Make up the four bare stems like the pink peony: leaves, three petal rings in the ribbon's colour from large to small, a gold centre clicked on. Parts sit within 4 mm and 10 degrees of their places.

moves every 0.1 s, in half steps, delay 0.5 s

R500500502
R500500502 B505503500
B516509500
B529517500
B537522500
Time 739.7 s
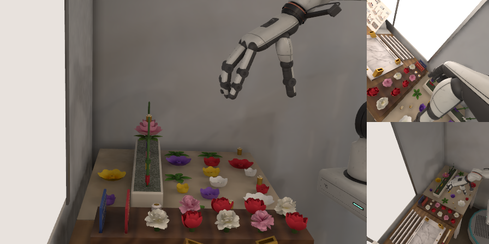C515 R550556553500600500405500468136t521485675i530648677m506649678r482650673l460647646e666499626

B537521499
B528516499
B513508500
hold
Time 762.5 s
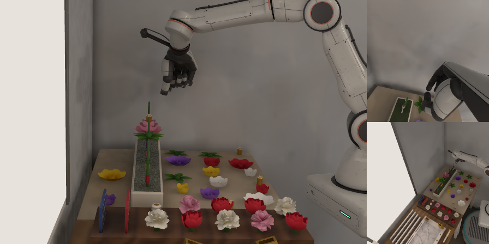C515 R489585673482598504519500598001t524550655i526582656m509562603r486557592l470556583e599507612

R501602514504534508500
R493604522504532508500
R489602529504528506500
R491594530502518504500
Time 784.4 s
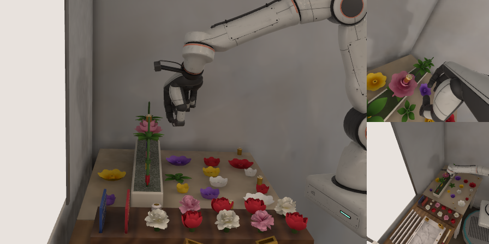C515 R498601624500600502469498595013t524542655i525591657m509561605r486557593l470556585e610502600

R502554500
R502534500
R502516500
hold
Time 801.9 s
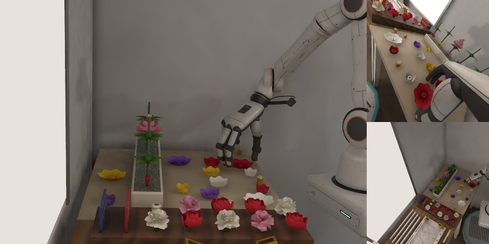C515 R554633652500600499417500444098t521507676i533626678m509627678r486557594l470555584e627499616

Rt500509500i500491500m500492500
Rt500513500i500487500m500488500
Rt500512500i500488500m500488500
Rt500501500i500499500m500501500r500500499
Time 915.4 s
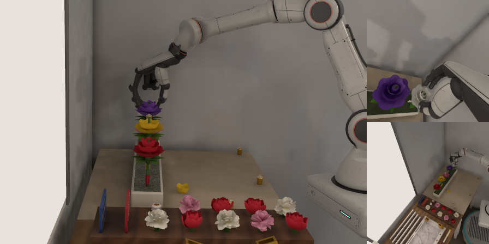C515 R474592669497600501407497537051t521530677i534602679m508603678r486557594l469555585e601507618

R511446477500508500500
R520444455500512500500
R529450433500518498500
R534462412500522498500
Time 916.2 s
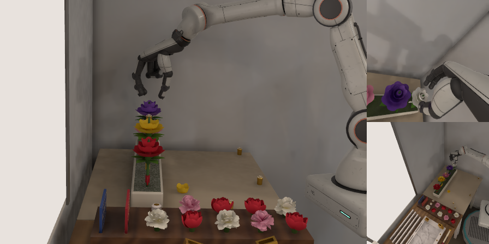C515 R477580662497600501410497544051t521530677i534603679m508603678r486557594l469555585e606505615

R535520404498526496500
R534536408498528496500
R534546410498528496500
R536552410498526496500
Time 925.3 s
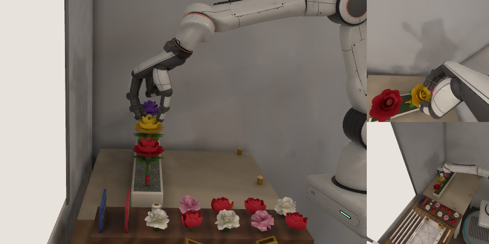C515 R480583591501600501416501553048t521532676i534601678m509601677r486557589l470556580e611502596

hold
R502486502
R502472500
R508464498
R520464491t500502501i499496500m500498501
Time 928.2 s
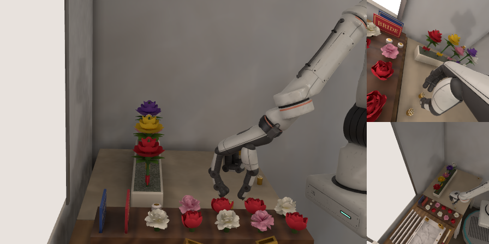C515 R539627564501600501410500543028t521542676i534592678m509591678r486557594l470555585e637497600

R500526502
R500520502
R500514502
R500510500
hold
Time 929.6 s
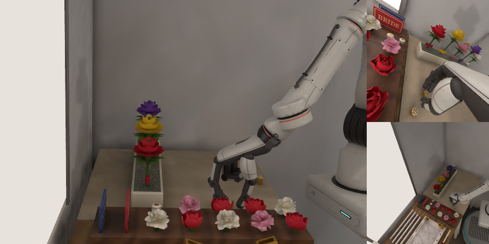C515 R538633564501600501410500543024t521544676i534589678m509588678r486557594l470555585e632498597

Rt500499500i500496500m500499500
Rt500501499i499500500m500499499
Rt500504499i500500499m500497499r500500497l500501498
Rm500498499r500500496l500500496
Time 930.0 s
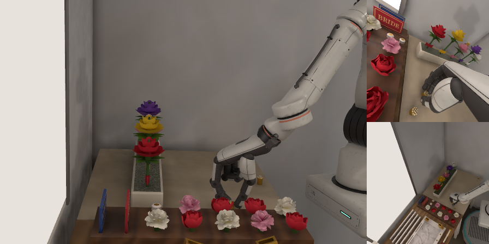C515 R538633564501600501410500543013t521548677i534584678m509581678r486557594l470555585e632498597

Rr500500496l501500496
R502492502r500500496l501501497
R502478502m500497499r500501497l500501497
R496458500500498500500r500501497l500501498
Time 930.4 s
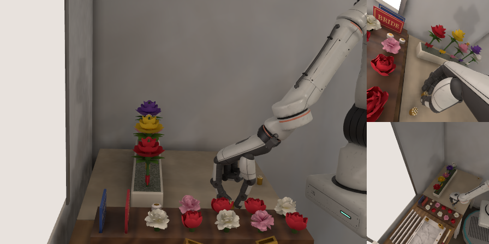C515 R538633564501600501410500543011t522548676i533581678m509581678r486557594l470555585e632498597

R486434501500494500500
R468418500500490500500
R450414498500484500500
R438414499500480500500
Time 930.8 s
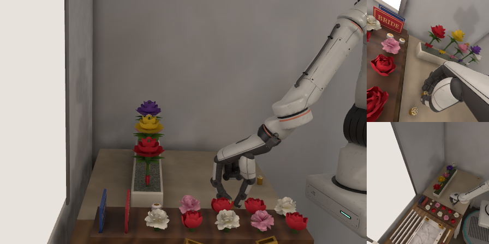C515 R539632565501600501410500543010t522550677i534581677m509581678r486557589l470556580e633498597

R434412499500476500500
R434412499500476500500
R434412499500474500500
R430420501500474502500
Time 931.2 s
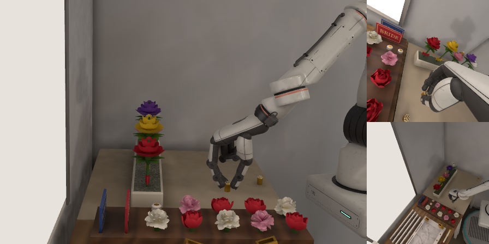C515 R534618564500600501407500538010t522550677i534581677m509581678r486558587l470557578e640497602

R418432506500474502500
R406450509500476502500
R400468509498476502500
R404482509498480502500
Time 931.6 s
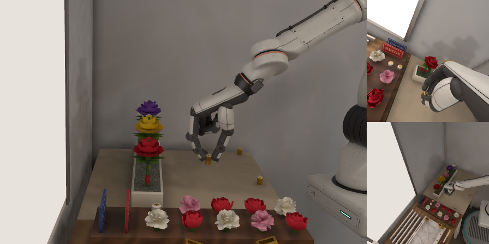C515 R519599563501600501402501521010t522550677i534581677m509581678r486558587l470557578e640498602

R414490508500484502500
R434498507500488502500
R460504504498492504500
R480506503498496504500
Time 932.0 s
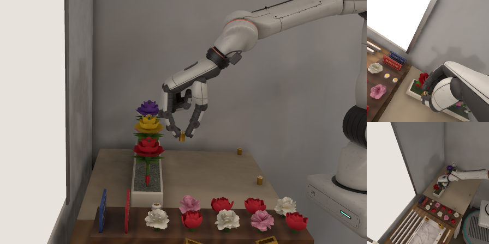C515 R500585564501600501400501502010t522550677i534581677m509581678r486558587l470557578e631498599

hold
hold
hold
hold
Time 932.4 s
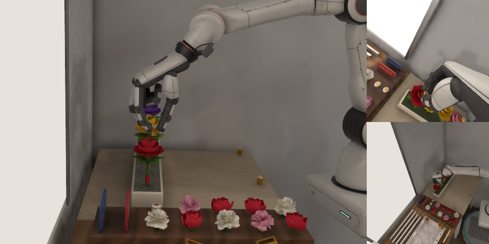C515 R483584565502600501401502490010t522550677i534581677m509581678r486558587l470557578e615501596

hold
hold
hold
hold
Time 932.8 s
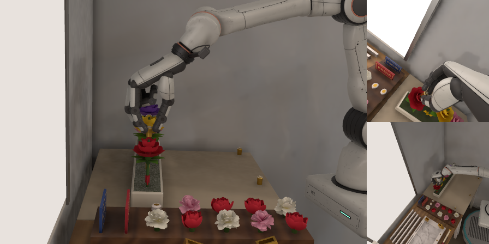C515 R481585565500600500401500489010t522550677i534581677m509581678r486558587l470557578e613501596

R504502502
R504506502
R502510500
R500510500
R502508502
R502506502
R502504502
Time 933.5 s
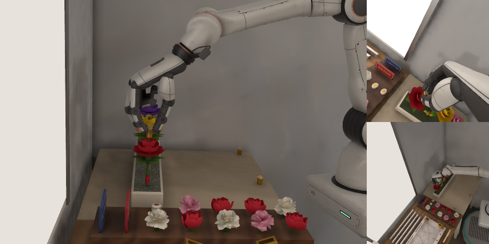C515 R482585565500600500401500489010t522550677i534581677m509581678r486558587l470557578e613501596

R502504500
hold
R502500502t499502499m500498499
R502500502t500501500m500499500
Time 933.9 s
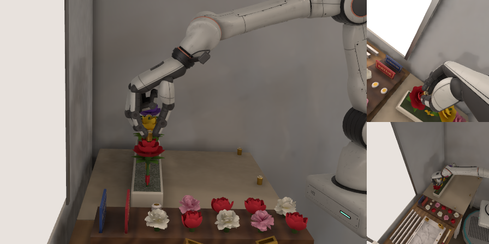C515 R482588565500600500401500489010t522550677i534581677m509581678r486558587l470557578e613501596

Rt500499500i500501500m500501500
Rt500499500i500502500m500502500
Rt500498500i500503500m500502500
Rt500497500i500503500m500503500
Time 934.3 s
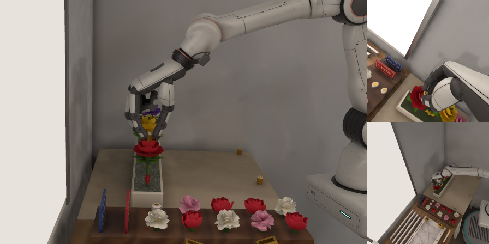C515 R482589565500600500401500489010t522550677i534581677m509581678r486558587l470557578e613501596

Rt500496500i500504500m500507500r500500501l500500501
Ri500503501m500508500r500500503l500500502
Ri500503501m500506500r500498504l501498504
Rm500501500r500500503l501498504
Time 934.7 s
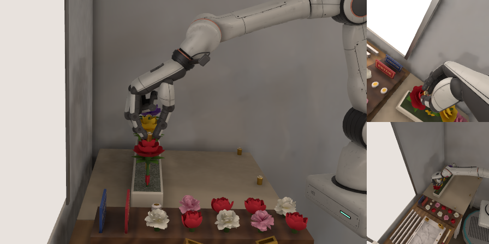C515 R482589565500600500401500489013t522548677i534583677m509582678r486558587l470557578e613501596

Rm500499500r500500503l500500503
Rm500498500r500500503l500500502
hold
hold
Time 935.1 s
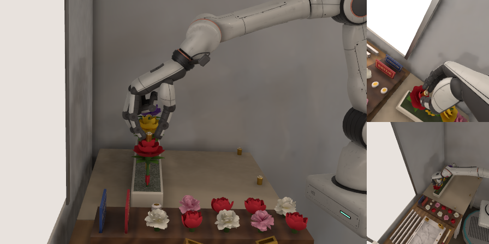C515 R482589565500600500401500489023t522544677i534587678m509590678r486557590l470556581e613501596

R502486502
R502474502t500503500i500498500m500497500
R502474500t500505500i500495500m500495500
R502486500m500495500
R502494500t499504500i500495500m500495500
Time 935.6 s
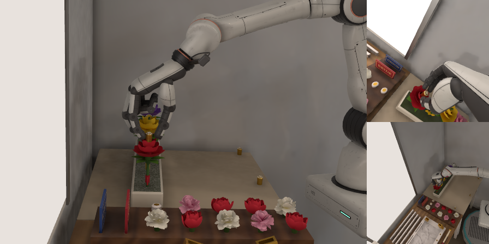C515 R482589565500600500401500489023t522544677i534588678m509589678r486557593l470555584e613501596

Rt500501500i500499500m500499500
Rt500506498i499497499m500497498r499501498l500501498
Rt500504500i500496500m500496500r499500500l500501500
Rm500496500r500500501
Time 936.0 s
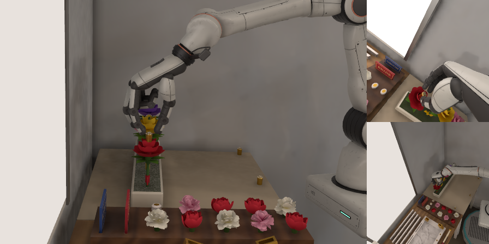C515 R482585565500600500401500489018t522547677i534586678m509586678r486557593l470555584e613501596

Rt500501501i500496501m500496501
Rt500504500i500495500m500495500
R502500502t500505500i500495500
R502506502t500505500m500497500
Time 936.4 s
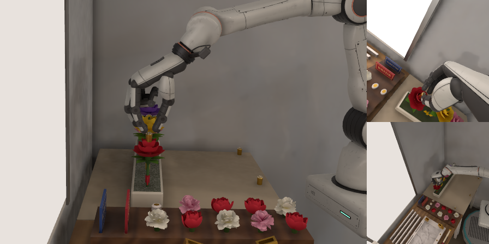C515 R482584565500600500401500489009t522551676i533582678m509582677r486557593l470555584e613501596

R502512502t500503499i500497499m500498499r500500499
R504516502t500508497i499495498m499496498r500501497l501500497
R504520500r500500496l501501496
R504524500t501512496i498495498m500496499r500500496
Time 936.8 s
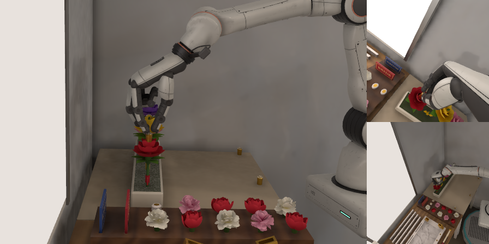C515 R482585565500600500401500489000t522555677i534576679m509576678r486557594l469556584e613501596

R504528500t502515495i498494497m500496499r500500496l501501497
R504532500r500500496l501501497
R504536500t501514495i499494498r500501496l500501497
Rm500497500r499501496l500501497
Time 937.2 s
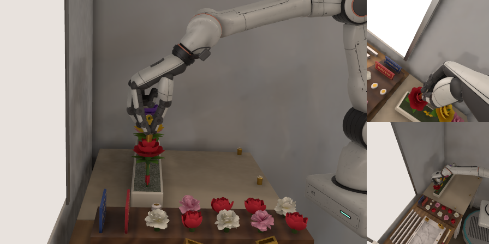C515 R481586565500600500401500489000t522558676i534572678m509571676r486557592l470556583e613501596

hold
Rr500501496l500501497
hold
R504534500t501513496i498496498m500498501r500501497l500501497
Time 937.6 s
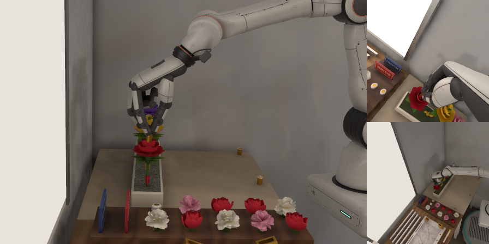C515 R481586565499600500401499489000t522559676i533572677m508569674r486557587l470557578e613501596

R504522500t501510497i499497499m500499501r499502498
R504506500t501508498i499498499m500500502
R504482500t500506498r499502499
R510460500i499498499m500500501r500501500
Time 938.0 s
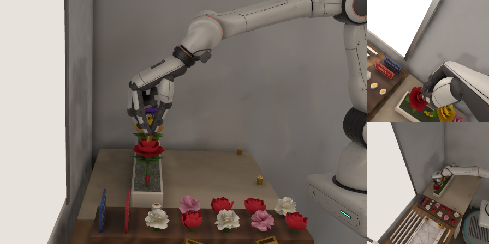C515 R481586565499600500401499489000t522559676i534571677m509569674r486558583l469559575e613501596

R526454497500504500500t500500499i500503500m500504500r500499502l501498503
R546466492500510500500t500490500i502513502m500513501r500497509l501499505
R573488486500518500500t500484501i502516501m500516501r500498507l501497510
R595506483500524500500t500485501i500514500m500515501r500499505l500498505
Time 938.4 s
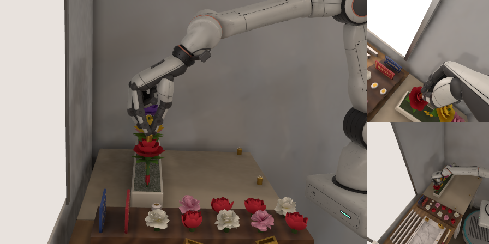C515 R482586565500600500401500489000t522559676i534572678m509570675r486560580l469560572e613501596

R605526481500528500500r500500503l500499503
R601542483502530498500r500500503l500500502
R595556485502530498500r500500503
R589564486500530498500r500500503l501500502
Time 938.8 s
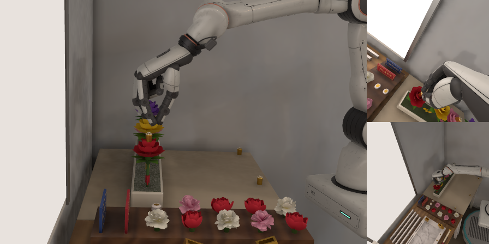C515 R487579564500600500400500493000t522557676i534577678m509577677r486559583l469558575e619500596

R590570488500530496500r500500503
R586570488502530496500l501499501
R586574488502530496500r500499501l500499501
R583574486500528496500l500499501
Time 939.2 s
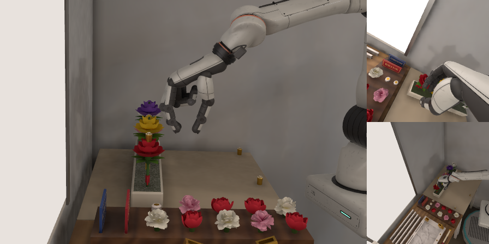C515 R508583560499600500401499513028t522542677i534591678m509591678r486558590l469556582e636498600

R582576488500526496500
R576580488500524498500
R560578491500514498500
R542574496
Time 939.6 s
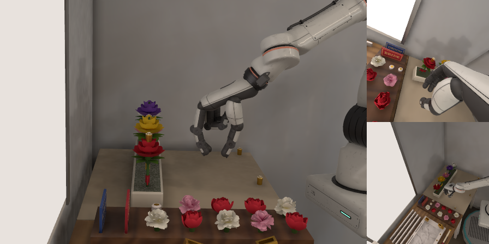C515 R527598558499600500407499536028t522542677i534591678m509592678r486558593l470556584e642498604

R522558499
R508536500
R502514500
hold
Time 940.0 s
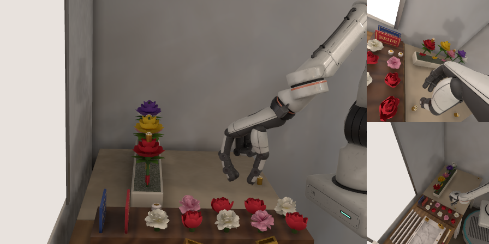C515 R545614555499600500416499554028t522542677i534591678m509592678r486557593l469555585e640498603

hold
hold
hold
hold
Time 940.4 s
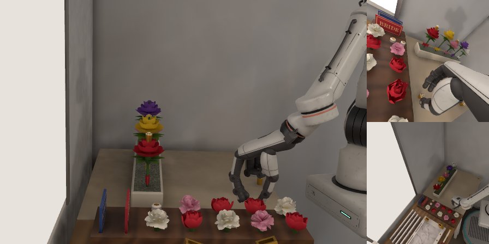C515 R550627554500600501417499555028t522542677i534591678m509592678r486557593l469555585e636498599

R498500502
hold
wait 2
R500510500
R500522500
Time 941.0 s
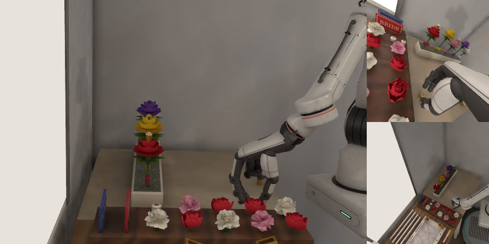C515 R551627554500600500417500555028t522542677i534591678m509592678r486557593l469555585e636498599

R500526502
R500522502
R500514502
R500508502
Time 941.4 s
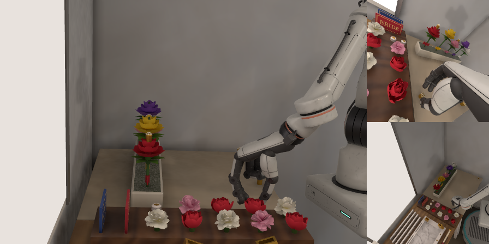C515 R550627554500600500417500555028t522542677i534591678m509592678r486557593l469555585e636498598

hold
hold
hold
R500500500t500505500i500494500m500495500
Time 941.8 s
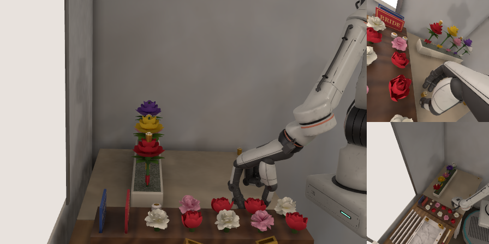C515 R550633554500600501417500555028t522542677i534591678m509592678r486557593l469555585e633498595

hold
Rt500505500i500494500m500495500
Rt499504500i500494500m500495500
Rt499504500i500494500m500495500
Rt500504500i500495500m500495500
Rt500505500m500496500
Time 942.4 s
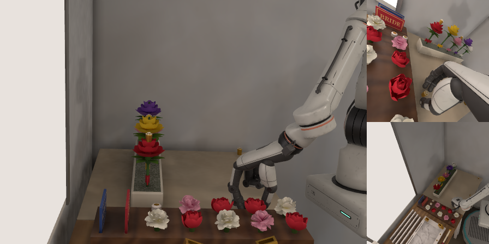C515 R550634554500600501417500555023t522544677i534588678m509589678r486557593l469555585e632498595

Rt500503499i499498499m500499499l501500499
Rt500503499i499498499m500499499r500501497l501501497
Rr500500496l501501496
Rr500500496
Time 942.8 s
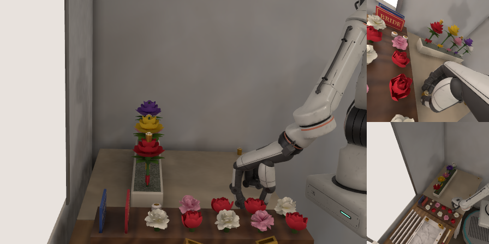C515 R550634554500600501417500555012t521549677i534581678m509583678r486557593l469555585e632498595

Rt501503499r500501496l500501497
R500492502
R500478502
R496458504500502500500
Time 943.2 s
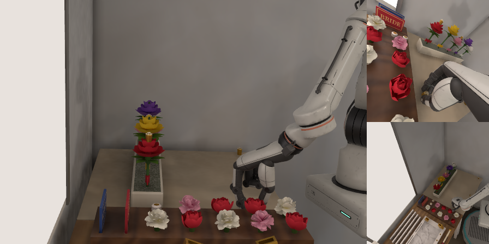C515 R550633554500600500417500555009t521550677i534579678m509582678r486557593l470555583e632498595

R486440509500506500500
R467426516500508498500
R445422525500512498500
R431424531500516500500
